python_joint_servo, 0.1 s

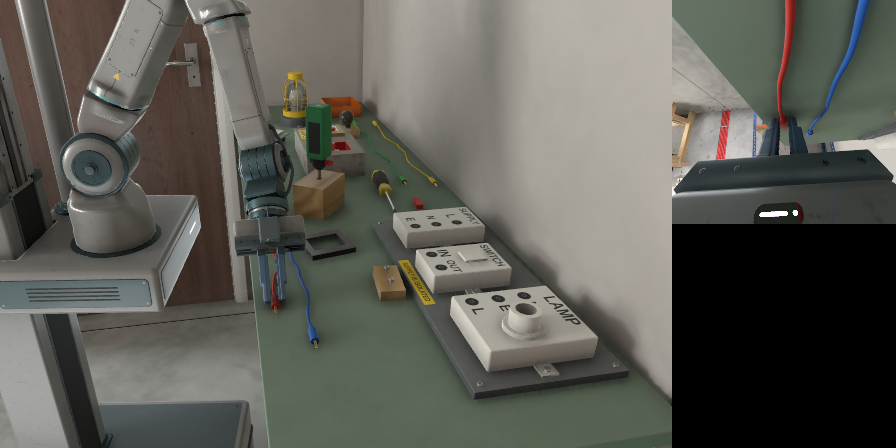R joints -4 24 -19 142 -95 34 -19, 381 -228 16, 10 -70 -71, 99 13 1, 12. Torso joints 466. Base. Camera 463 -960 482, 2 90 -43, 100 -2 -1
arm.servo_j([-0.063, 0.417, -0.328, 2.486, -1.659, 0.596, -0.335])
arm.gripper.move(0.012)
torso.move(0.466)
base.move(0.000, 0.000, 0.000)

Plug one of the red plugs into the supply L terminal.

arm.gripper.move(0.000)
